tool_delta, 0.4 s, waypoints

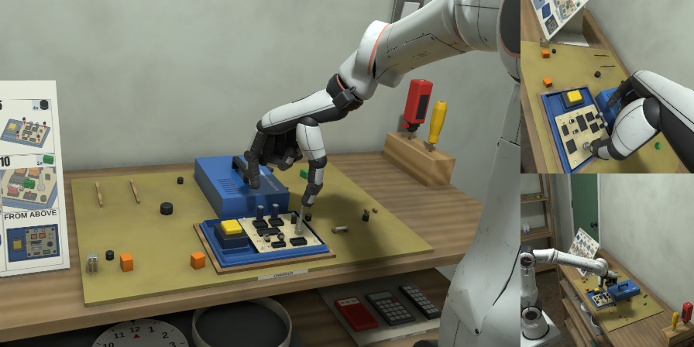R 73 385 811, -1 100 -3, -87 0 50, 56, tips 21 13 177, 21 120 178, 9 62 105, -14 58 94, -31 55 85. Base. Camera 1310, 4 41 91, 100 -9 0

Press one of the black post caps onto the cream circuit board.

R525518497500498508476t501516483i503480479m500500499r500500500l500500500
